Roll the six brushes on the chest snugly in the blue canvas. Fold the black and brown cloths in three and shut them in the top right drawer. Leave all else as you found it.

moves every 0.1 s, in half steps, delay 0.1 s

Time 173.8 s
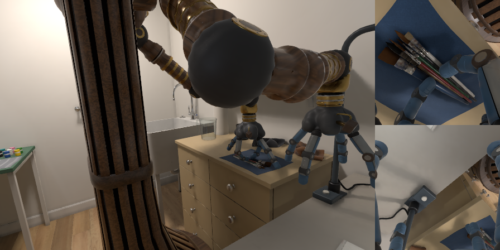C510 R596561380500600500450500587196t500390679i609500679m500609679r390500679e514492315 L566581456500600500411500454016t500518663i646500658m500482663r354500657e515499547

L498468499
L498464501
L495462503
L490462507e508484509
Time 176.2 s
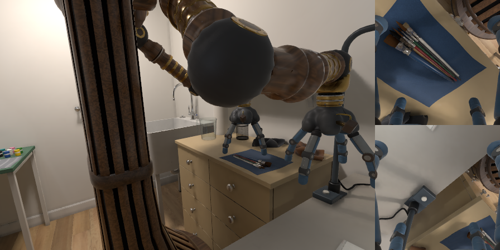C510 R595561379499600500450500587196t500390679i609500679m500609679r390500679e513492314 L560566458500600499411499454195t500610679i610500679m500390679r390500679e513495552

B463500500
B452500500
B444500500
B440500501
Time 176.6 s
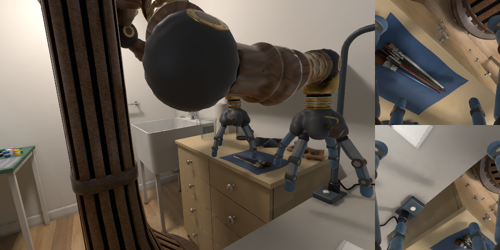C510 R574561367500600500450500587196t500390679i609500679m500609679r390500679e495492304 L540566447500600500411500454195t500610679i610500679m500390679r390500679e496495542

B439500501
B443500500
B449500500
B458500500
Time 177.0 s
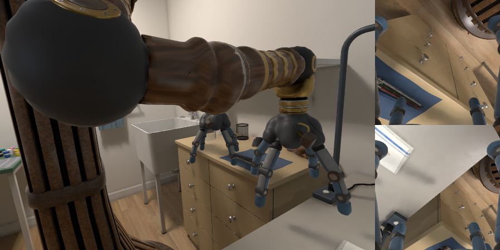C510 R556561356500600500450500587196t500390679i609500679m500609679r390500679e475492292 L521566436500600500411500454195t500610679i610500679m500390679r390500679e474495530

B469500500
B483500500
hold
hold
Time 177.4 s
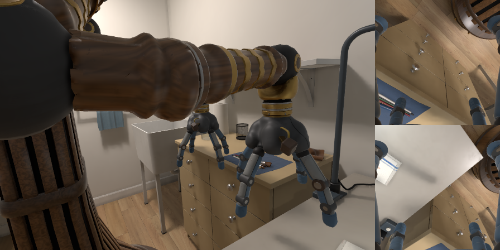C510 R549561352500600500450500587196t500390679i609500679m500609679r390500679e467492288 L514566432500600500411500454195t500610679i610500679m500390679r390500679e467495525

hold
hold
hold
hold
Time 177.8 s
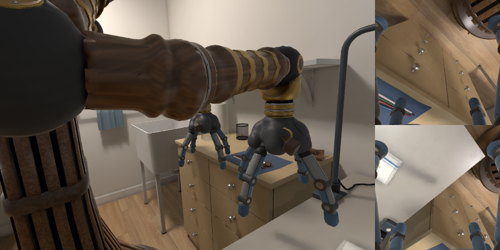C510 R549561352500600500450500586196t500390679i609500679m500609679r390500679e467492288 L514566432500600500411500454195t500610679i610500679m500390679r390500679e467495525

hold
hold
hold
hold
